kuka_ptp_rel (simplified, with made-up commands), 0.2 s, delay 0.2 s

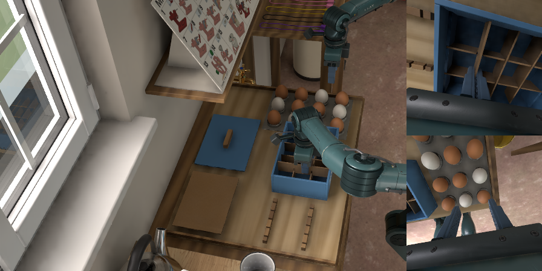R joints 121 74 -114 116 -80 91 -129, 383 -341 171, 0 0 -100, -18 -98 0, 53. L joints 98 4 -110 77 -76 73 -121, 474 -32 70, -1 0 -100, -19 -98 0, 2. Torso joints 397. Base. Camera 513 1111 1428, 15 -68 -72, -99 -10 -11

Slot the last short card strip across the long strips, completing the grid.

R: PTP_REL {A1 0.03, A2 -0.04, A3 0.03, A4 0.00, A5 0.04, A6 0.05, A7 0.04}
L: PTP_REL {A1 -0.40, A2 -0.47, A3 -1.38, A4 -0.41, A5 0.19, A6 -1.43, A7 -0.15}
L: GRIP(0.1)
